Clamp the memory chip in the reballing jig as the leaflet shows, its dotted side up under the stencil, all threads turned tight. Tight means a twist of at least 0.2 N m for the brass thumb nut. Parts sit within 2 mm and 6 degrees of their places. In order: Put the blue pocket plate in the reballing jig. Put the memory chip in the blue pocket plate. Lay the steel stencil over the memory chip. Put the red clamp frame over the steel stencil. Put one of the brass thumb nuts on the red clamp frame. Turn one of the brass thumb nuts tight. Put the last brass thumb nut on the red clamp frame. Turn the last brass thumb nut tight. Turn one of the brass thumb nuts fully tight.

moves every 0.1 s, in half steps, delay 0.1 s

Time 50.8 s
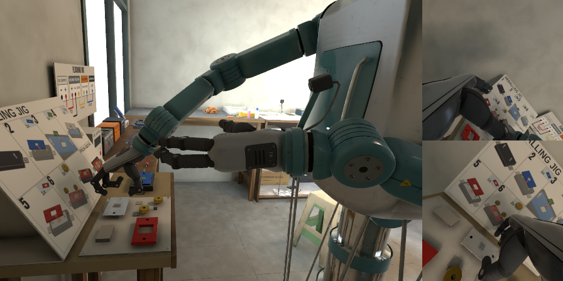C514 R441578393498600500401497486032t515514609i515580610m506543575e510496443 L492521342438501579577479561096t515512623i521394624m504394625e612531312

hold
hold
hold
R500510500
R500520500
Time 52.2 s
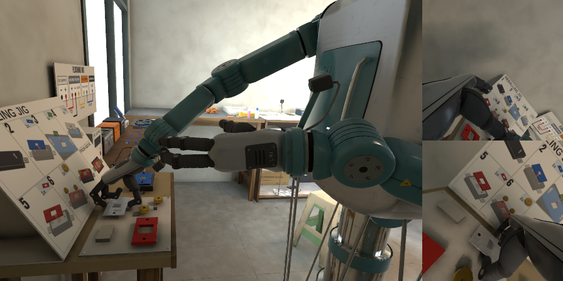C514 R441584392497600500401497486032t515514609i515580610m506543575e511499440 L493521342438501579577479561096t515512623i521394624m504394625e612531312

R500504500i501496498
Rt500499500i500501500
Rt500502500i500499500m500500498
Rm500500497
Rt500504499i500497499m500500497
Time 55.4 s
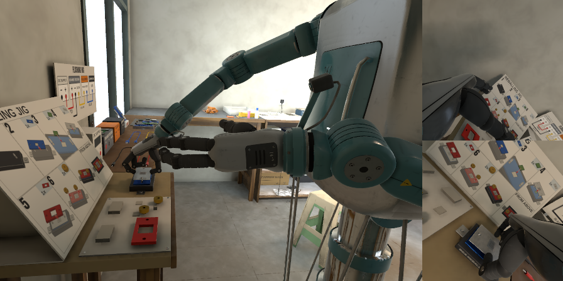C514 R447579434497600502402497482026t516519606i516576607m506544567e521490473 L493521342438501579577479561096t515512623i521394624m504394625e612532312

R500512500
R500510500
R500506500
R500506500
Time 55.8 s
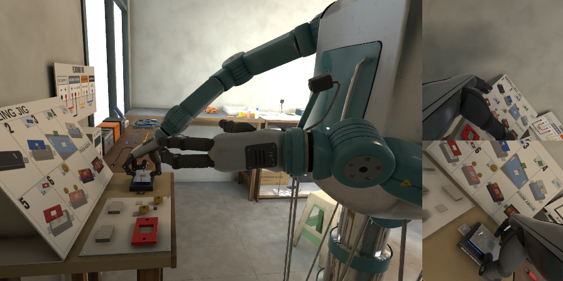C514 R447581434497600502402497482026t516519606i516576607m506544567e521491472 L493521342438501579577479561096t515512623i521394624m504394625e611532312

hold
R498502500
hold
hold
Rt500503499
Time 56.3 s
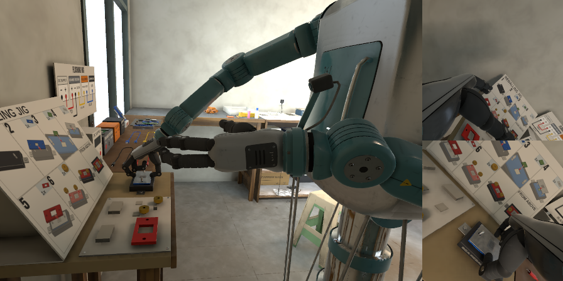C514 R447581434497600502402497482026t516519606i516575607m506544567e521491472 L493521342438501579577479561096t515512623i521394624m504394625e612532312

Rt500501500i500498500m500499502
R500502500t500498501i500501501m500499505
Rt499496502i499504502m500500506
Rt499495502m500500505
hold
Rt500496501
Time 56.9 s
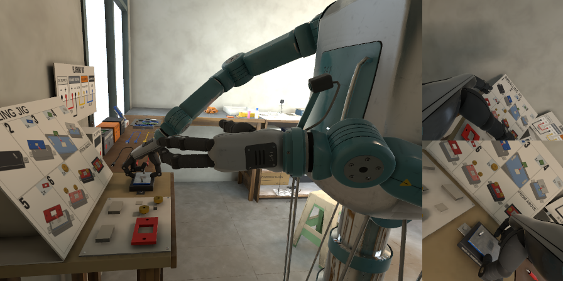C514 R447581434497600502402497482029t515517608i516578609m506544573e520491471 L493521342438501579577479561096t515512623i521394624m504394625e611532312

Rt500499500
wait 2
Rt500501500
hold
R500498500
R500488500
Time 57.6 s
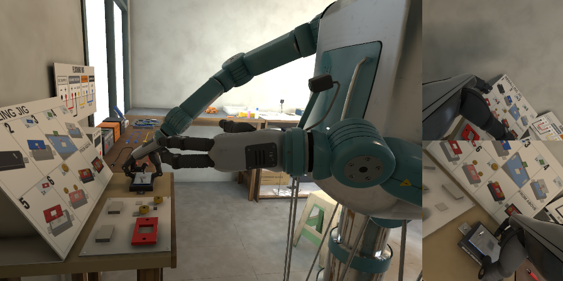C514 R447582434497600502402497482032t515515609i515579609m506543574e521492471 L493521342438501579577479561096t515512623i521394624m504394625e612532312

R500476500500502498500
R502458496498502498500
R504446490498502498500
R509454468498502498500
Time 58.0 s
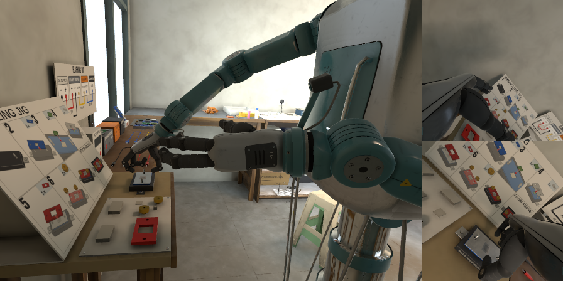C514 R447575434498600502401498483031t515515609i515579609m506543574e521489474 L492521342438501579577479561096t515512623i521394624m504394625e612532312

R512472449498502496500e488486492
R512486447
R510494462
R505498480
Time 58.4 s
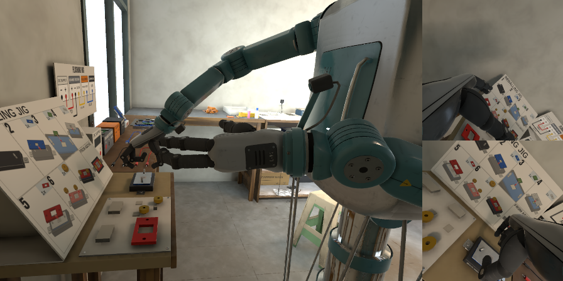C514 R449570424499600501401499484031t515515609i515579609m506543574e519485473 L492521342438501579577479561096t515512623i521394624m504394625e612532312

R502500494498500500500
hold
hold
hold
